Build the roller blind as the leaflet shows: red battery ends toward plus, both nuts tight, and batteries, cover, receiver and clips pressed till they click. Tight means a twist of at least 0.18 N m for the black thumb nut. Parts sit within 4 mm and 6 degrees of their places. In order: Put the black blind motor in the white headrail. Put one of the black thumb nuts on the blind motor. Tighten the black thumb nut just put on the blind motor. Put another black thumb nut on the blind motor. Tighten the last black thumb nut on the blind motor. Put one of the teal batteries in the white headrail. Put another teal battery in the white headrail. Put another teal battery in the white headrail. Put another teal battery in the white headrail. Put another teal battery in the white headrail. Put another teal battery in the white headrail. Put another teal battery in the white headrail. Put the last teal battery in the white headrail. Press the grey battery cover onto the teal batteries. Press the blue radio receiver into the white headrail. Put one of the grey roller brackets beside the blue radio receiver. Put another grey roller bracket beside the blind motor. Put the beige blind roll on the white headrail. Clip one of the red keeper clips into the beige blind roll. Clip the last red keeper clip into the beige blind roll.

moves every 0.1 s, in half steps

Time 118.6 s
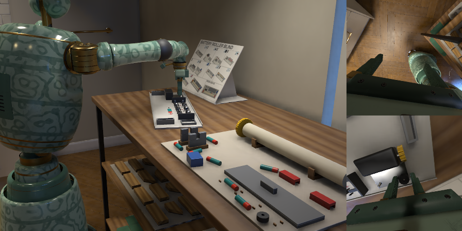C517 R507604686500600501486499599033e488540616 L330580716500600500581500442110e262541696

R499500497500398500467
R501498498500476500500
R498498499500562500500
R498498499500608500500
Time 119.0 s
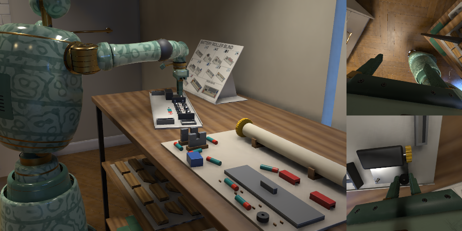C517 R507604686500600501486499599024e488540616 L330580716500600500581500442110e262541696

R498498499500618500500
R501498498500618500500
R501498498500616500500
R501498498500616500500
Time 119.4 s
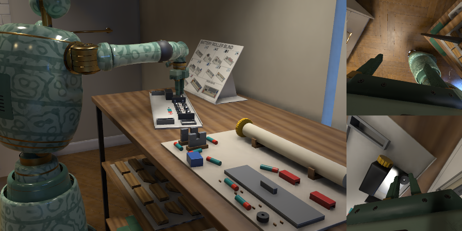C517 R507604686500600500565499576024e488542616 L330580716500600500581500442110e262541696

R500498500500618500500
R500498500500618500500
R500498500500616500500
R501498498502616501500
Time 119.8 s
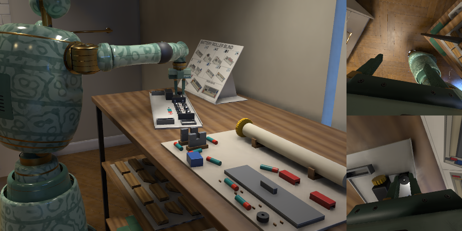C517 R507604686500600500599500513024e488543616 L330580716500600500581500442110e262541696

R501498498502616501500
R501498498500618500500
R501498498500618500500
R501498498500616500500e500516500
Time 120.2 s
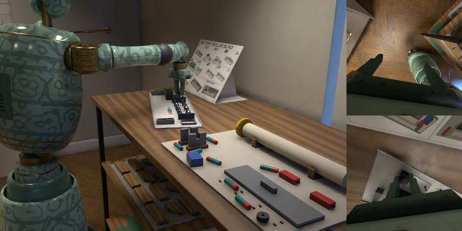C517 R507604686500600500568500427024e488545615 L330580716500600500581500442110e262541696

R501498498500616500500
R501498498500618500500
R501498498500618500500
R501498498500616500500
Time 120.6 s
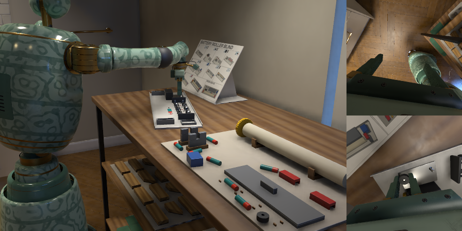C517 R506605686500600500490500400024e488548615 L330580716500600500581500442110e262541696

R501498498501616498500
R501498498501616498500
R501498498500618500500
R501498498500618500500
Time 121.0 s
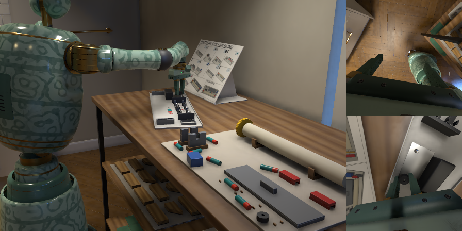C517 R507605686500600500419500441024e488550615 L330580716500600500581500442110e262541696

R501498498501616498500
R501498498501616498500
R501498498500616500500
R501498498500616500500
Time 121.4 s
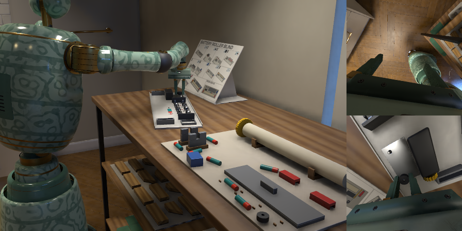C517 R507605686500600500402500521024e487552616 L330580716500600500581500442110e262541696

R501498498501610498500
R501498498501570498500
R501498498500528500500
hold
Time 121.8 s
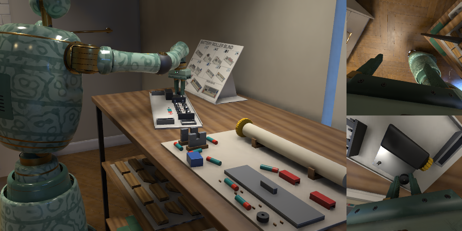C517 R507605686500600500420500560024e487554616 L330580716500600500581500442110e262541696

hold
R501498498500452500510
R501498498500404500509
R499498497500382500500
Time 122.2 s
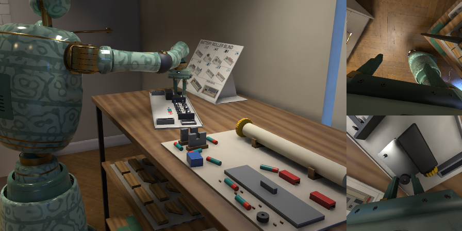C517 R507604686500600500402500521033e487553616 L330580716500600500581500442110e262541696

R498498499500382500500e501494498
R498498499500382500500
R498498499500384500500
R500498500500384500500
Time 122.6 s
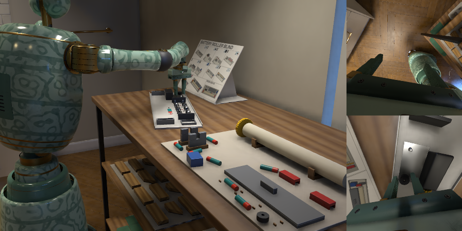C517 R507604686500600501420500441033e488551615 L330580716500600500581500442110e262541696

R500500500500384500500
R500500500500382500500
R501498498500382500500
R499498497500384500500
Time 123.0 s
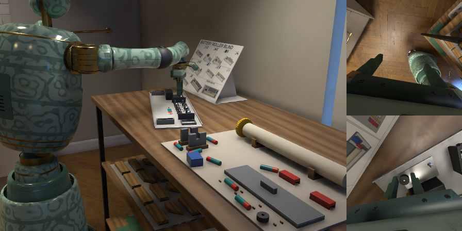C517 R507605686500600500492500400033e488548615 L330580716500600500581500442110e262541696

R498498499500384500500
R498498499500384500500
R500498500500384500500
R500498500500384500500
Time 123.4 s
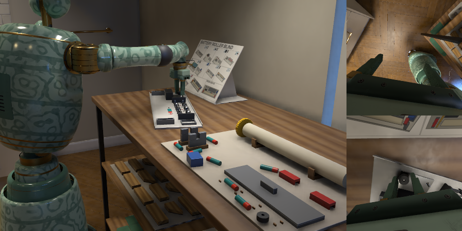C517 R507604686500600500569500427033e488546615 L330580716500600500581500442110e262541696

R500498500500384500500
R500498500500382500500
R500498500500382500500
R498500499500384500500
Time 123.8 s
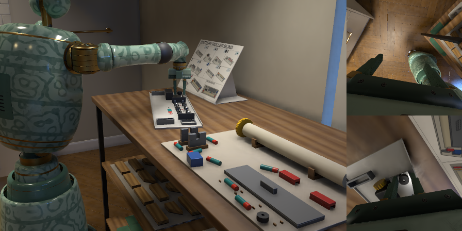C517 R507605686501600500600499504033e488543616 L330580716500600500581500442110e262541696

R498500499500384500500
R499498497500384500500
R501498498500384500500
R500498500499384502500
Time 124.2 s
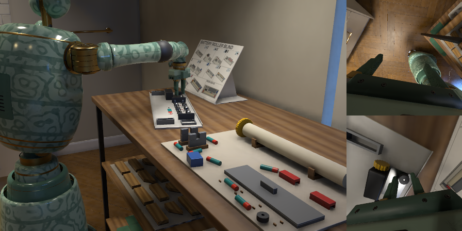C517 R507605686501600500564499577033e488542616 L330580716500600500581500442110e262541696

R500498500499382502500
R498498499500382500500
R498500499500384500500
R499500497500384500500
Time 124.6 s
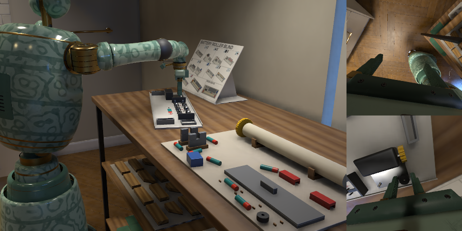C517 R507605686500600500485500599033e488540616 L330580716500600500581500442110e262541696

R498498499500398500467
R500498500500476500500
R500498500500562500500
R500498500500608500500
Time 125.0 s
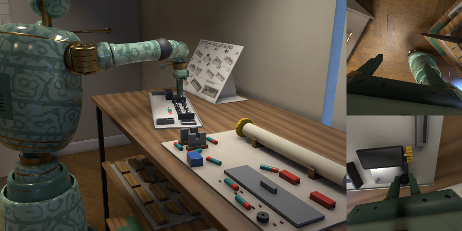C517 R507605686500600500485500599023e488540616 L330580716500600500581500442110e262541696

R501498498500618500500e503516499
R501498498500618500500
R500498500500616500500
R500498500500616500500
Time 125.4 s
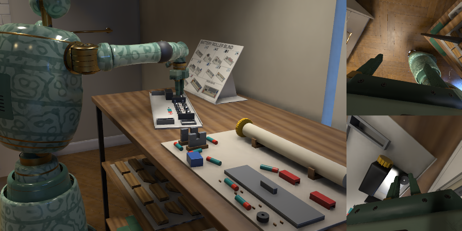C517 R507605686500600500564500577023e488542616 L330580716500600500581500442110e262541696

R500498500500616500500
R501498498502616501500
R501498498502616501500
R501498498500618500500
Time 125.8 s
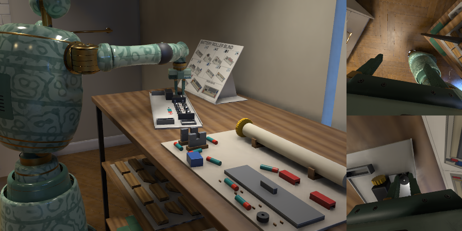C517 R507605686500600500600500504023e488544616 L330580716500600500581500442110e262541696

R501498498500616500500
R501498498500616500500
R501498498501616498500
R501498498501616498500
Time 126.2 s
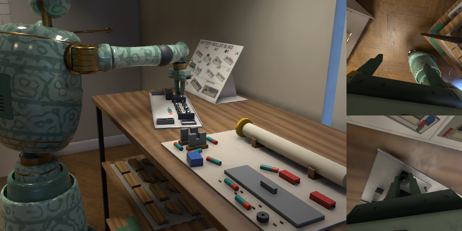C517 R507605686500600500569500428023e488546615 L330580716500600500581500442110e262541696

R501498498500616500500
R501498498500616500500
R501498498500616500500
R501498498500618500500
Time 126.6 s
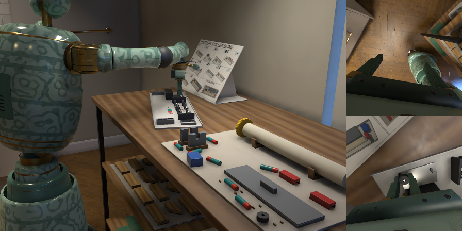C517 R507605686500600500492500400023e488548615 L330580716500600500581500442110e262541696

R501498498500616500500
R501498498500616500500
R501498498500616500500
R501498498500616500500
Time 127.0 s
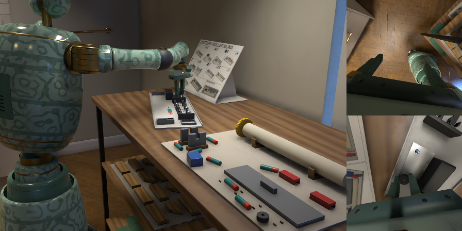C517 R507605686500600501420500439023e488550615 L330580716500600500581500442110e262541696

R501496498500616500500
R501496498500616500500
R501496498500618500500e496520503
R501496498500618500500
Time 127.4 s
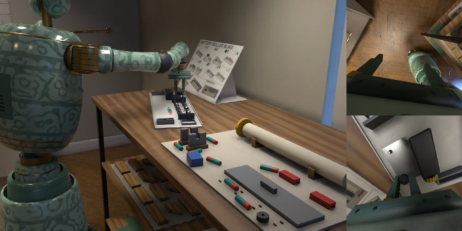C517 R507605686500600500402500519023e488553615 L330580716500600500581500442110e262541696

R500496500500608500500
R500496500500568500500
R500496500500528500500
hold
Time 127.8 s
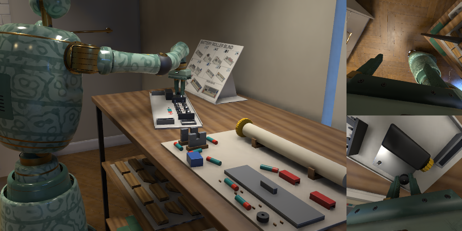C517 R507605686500600500418500558023e487555616 L330580716500600500581500442110e262541696

hold
R501496498501452498510
R501496498501404498500
R498498499500382500500
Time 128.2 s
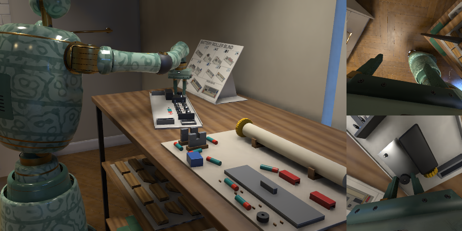C517 R507605686500600501404500529033e488554615 L330580716500600500581500442110e262541696

R498500499498382499500
R498500499498384499500
R498498499500384500500
R500498500500384500500
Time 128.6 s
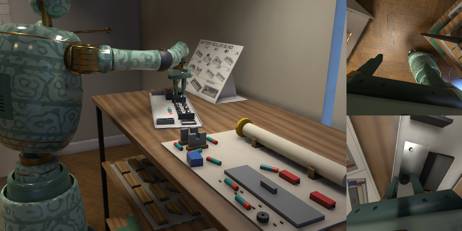C517 R507605686500600501421500439033e488551615 L330580716500600500581500442110e262541696

R501498498500384500500
R500498500500384500500
R498498499500384500500
R498498499500384500500
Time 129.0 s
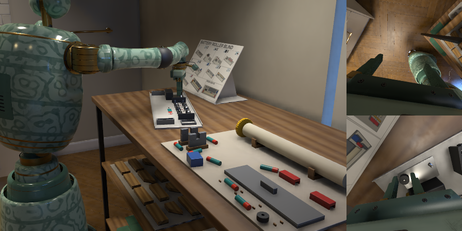C517 R507605686500600500493500400033e488548615 L330580716500600500581500442110e262541696

R501498498500384500500
R501500498500384500500
R500498500500384500500
R500498500500384500500
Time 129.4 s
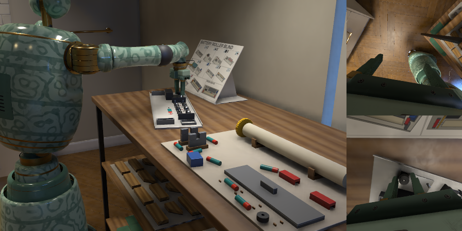C517 R507605686500600500570500429033e488545615 L330580716500600500581500442110e262541696

R500498500500384500500
R498498499500384500500
R498498499500384500500
R498500499500384500500
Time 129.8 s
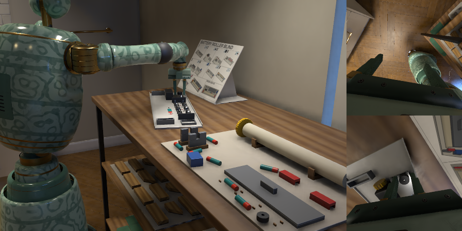C517 R507605686500600500600500494033e488543616 L330580716500600500581500442110e262541696

R500500500500384500500
R500498500500384500500
R499498497500384500500
R499498497500384500500
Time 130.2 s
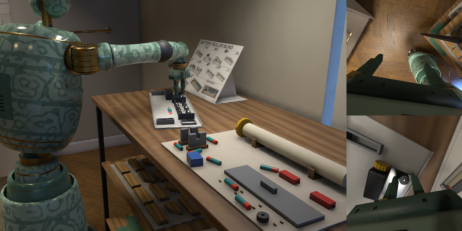C517 R507605686501600500571499571033e488542616 L330580716500600500581500442110e262541696

R500498500500384500500
R500498500499384502500
R498500499500384500500
R498500499500384500500
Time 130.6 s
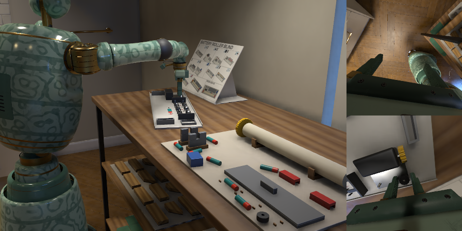C517 R507605686500600501485499599033e488540616 L330580716500600500581500442110e262541696

R501498498500400500467
R500498500500478500500
R500498500500562500500
R500498500500606500500e500512500
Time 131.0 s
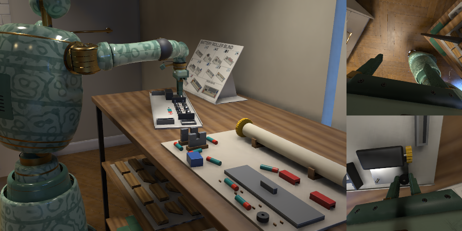C517 R507605686500600501485499599024e488540616 L330580716500600500581500442110e262541696

R500498500500616500500
R500498500500618500500
R501498498500618500500
R501498498500616500500
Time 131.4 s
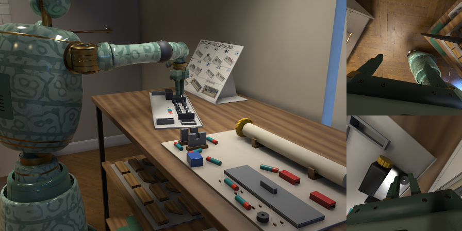C517 R507605686500600500564500576024e488542616 L330580716500600500581500442110e262541696

R501498498500616500500
R500498500500618500500
R500498500500618500500
R501498498500616500500
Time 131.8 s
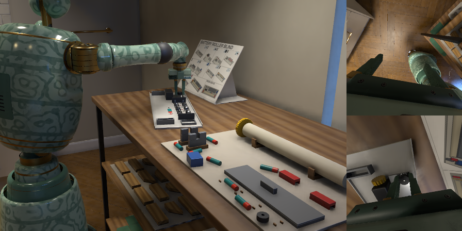C517 R507605686500600500600500503024e488543616 L330580716500600500581500442110e262541696

R501498498500616500500
R501498498500616500500
R501498498500616500500
R501498498500616500500
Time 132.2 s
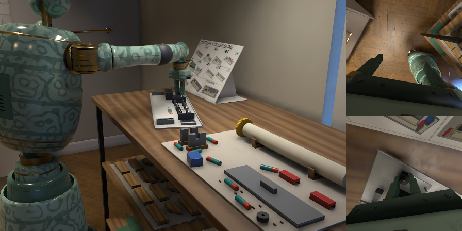C517 R507605686500600500569500427024e488545616 L330580716500600500581500442110e262541696

R501498498500616500500
R498498499500616500500e500516496
R498498499501616498500
R498498499500616500500
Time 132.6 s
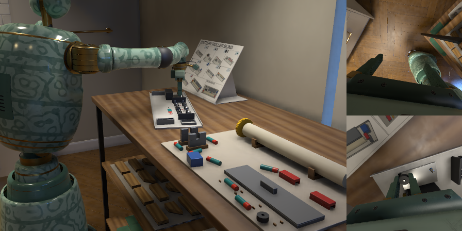C517 R507605686501600500492500400024e488548615 L330580716500600500581500442110e262541696

R499498497502618501500
R498498499502618501500
R500498500500616500500
R500498500500616500500
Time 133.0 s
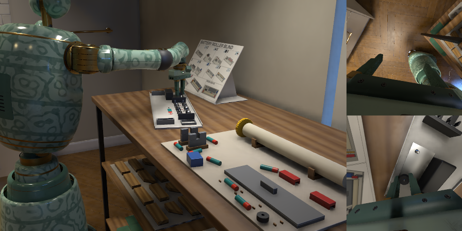C517 R507605686500600500420500440024e488550615 L330580716500600500581500442110e262541696

R500498500500616500500
R500498500500616500500
R500498500500616500500
R500498500501616498500
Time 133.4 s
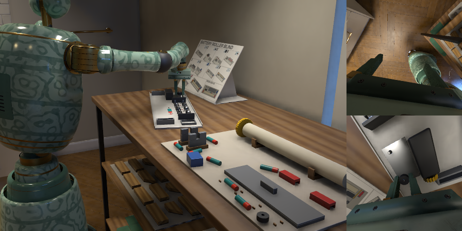C517 R507605686500600500400500510024e487552616 L330580716500600500581500442110e262541696

R500498500503610499500
R500498500502570501500
R500498500500526500500
hold
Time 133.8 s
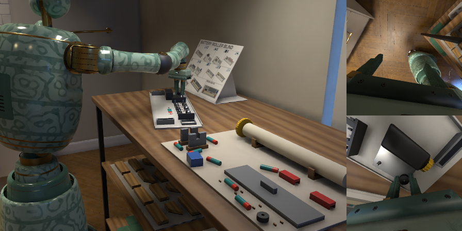C517 R507605686500600500419500558024e487554616 L330580716500600500581500442110e262541696

hold
R500498500500450500510
R500498500500402500509
R500498500501380498500
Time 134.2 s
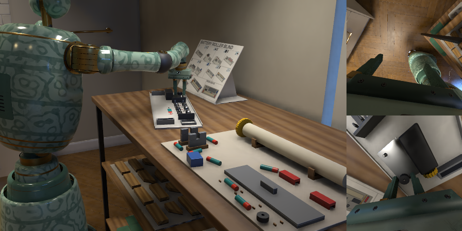C517 R507605686500600500402500517033e487553616 L330580716500600500581500442110e262541696

R499498497500380500500
R499498497500378500500
R501498498500378500500
R500500500500378500500
